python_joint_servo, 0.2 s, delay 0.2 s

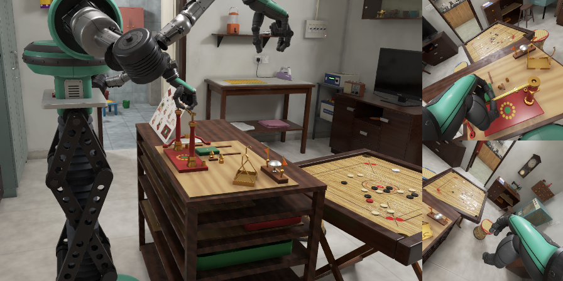R joints 41 69 -5 106 67 -91 17, 470 -410 510, 8 -1 -100, 100 -1 8, 48, tips 15 15 124, 23 78 126, 6 79 125, -10 40 66, -22 39 60. L joints 8 32 -26 126 22 -85 47, 396 115 224, -11 -22 -97, -99 -4 12, 0, tips 18 -36 105, 19 -54 109, 6 -45 63, -10 -43 56, -22 -42 51. Torso joints 460. Base. Camera -61 -1365 563, 35 89 -29, 94 -35 3
right.servo_j([0.708, 1.199, -0.093, 1.854, 1.170, -1.581, 0.303])
right.gripper.move(0.048)
right.move_thumb(0.015, 0.015, 0.124)
right.move_index(0.023, 0.078, 0.126)
right.move_middle(0.006, 0.079, 0.125)
right.move_ring(-0.010, 0.040, 0.066)
right.move_little(-0.022, 0.039, 0.060)
left.servo_j([0.145, 0.552, -0.455, 2.206, 0.389, -1.489, 0.817])
left.gripper.move(0.000)
left.move_thumb(0.018, -0.036, 0.105)
left.move_index(0.019, -0.054, 0.109)
left.move_middle(0.006, -0.045, 0.063)
left.move_ring(-0.010, -0.043, 0.056)
left.move_little(-0.022, -0.042, 0.051)
torso.move(0.460)
base.move(0.000, 0.000, 0.000)

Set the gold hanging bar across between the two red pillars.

right.move_thumb(0.015, 0.016, 0.125)
right.move_index(0.024, 0.078, 0.126)
right.move_middle(0.006, 0.078, 0.125)
right.move_ring(-0.010, 0.040, 0.067)
right.move_little(-0.021, 0.039, 0.060)
left.servo_j([0.114, 0.555, -0.465, 2.178, 0.365, -1.434, 0.814])
left.move_thumb(0.019, -0.042, 0.103)
left.move_index(0.020, -0.048, 0.105)
left.move_little(-0.021, -0.042, 0.050)
